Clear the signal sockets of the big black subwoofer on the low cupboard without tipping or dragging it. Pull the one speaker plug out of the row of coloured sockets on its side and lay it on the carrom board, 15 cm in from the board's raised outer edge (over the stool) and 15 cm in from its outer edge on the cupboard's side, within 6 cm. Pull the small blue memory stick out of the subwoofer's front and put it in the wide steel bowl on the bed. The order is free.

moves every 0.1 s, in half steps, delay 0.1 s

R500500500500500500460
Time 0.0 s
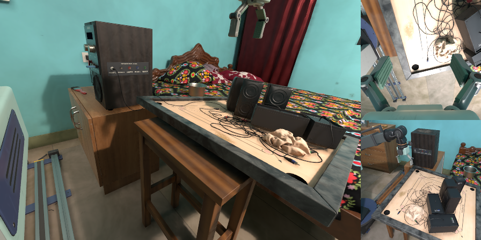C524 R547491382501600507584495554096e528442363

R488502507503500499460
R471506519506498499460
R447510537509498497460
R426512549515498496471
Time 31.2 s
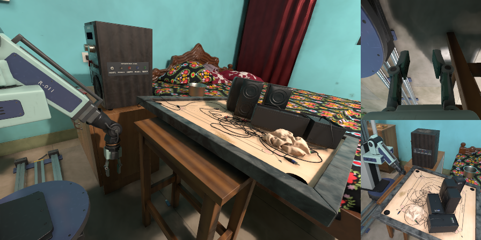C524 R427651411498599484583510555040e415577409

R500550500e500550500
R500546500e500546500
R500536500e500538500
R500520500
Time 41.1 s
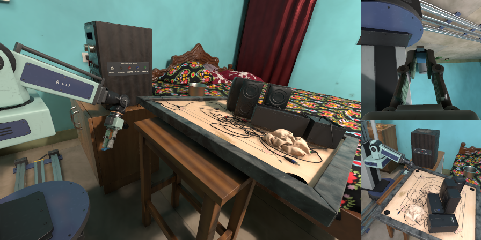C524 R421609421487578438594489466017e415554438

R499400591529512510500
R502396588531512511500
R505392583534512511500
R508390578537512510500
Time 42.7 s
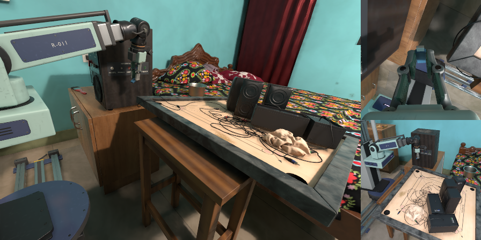C524 R449539471487597518588520457017e440490444

R609512585501494477500
R609510585502496479500
R608508584505496482500
R605506587506498484500
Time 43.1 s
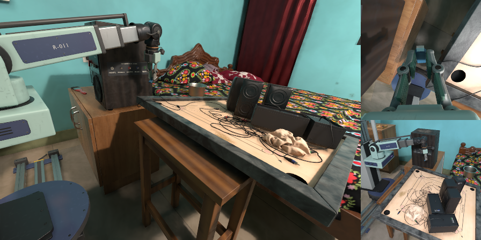C524 R469541487499598519591509460017e452490459

R603506588507498486500
R600504591509498487500
R596506593508496488500
R593506598508496488500
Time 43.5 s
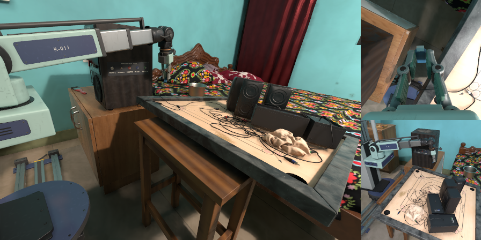C524 R487542503506597523592503462017e466491473

R587506604507496490500
R583506606507496490500
R582506608506496492500
R582506608506496492500
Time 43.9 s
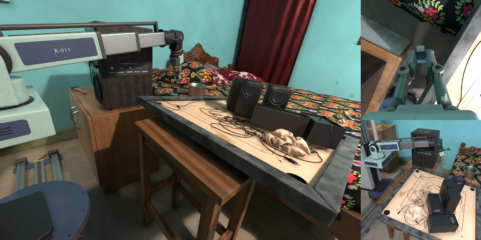C524 R503543523511596527593499464017e479493489

R582506608506496492500
R583506606507496493500
R584506604507494493500
R587506604506494494500
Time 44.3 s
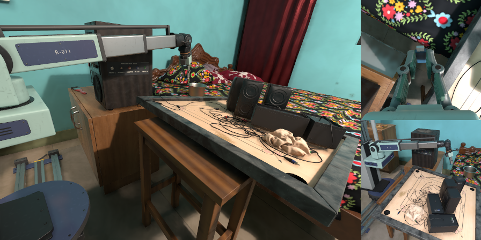C524 R518545542515594531594496467017e492494506

R587504604506496494500
R586504605506496494500
R579504608507496493500
R574506612507494493500
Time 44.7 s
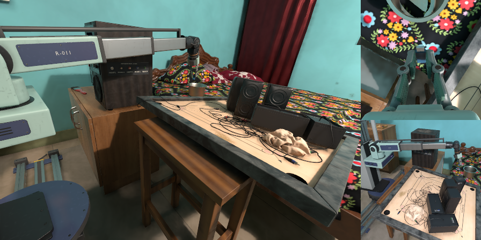C524 R533545562517592535595494470017e506495524

R565510615503494492500
R556514614501496491500
R541518604499498490500
R526518587498500492500
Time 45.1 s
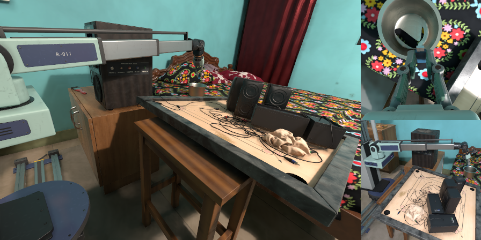C524 R543548582520591536596490472017e515498543

R515516563498500492500
R508512542497500493500
R502508523
R501502510
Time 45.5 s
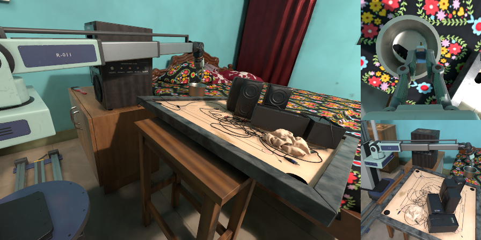C524 R545550591524591535595485473017e516500552

hold
hold
hold
R498522499
R495548497501500503500
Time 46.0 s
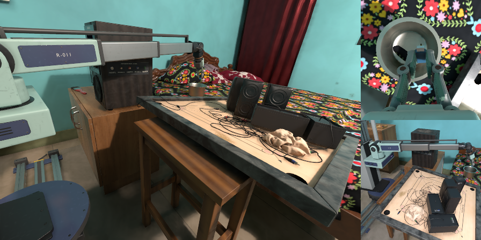C524 R545551592524591535595485473017e516501553

R492580497499500504500
R491596496498500506500
R491606496497498505500
R492608497
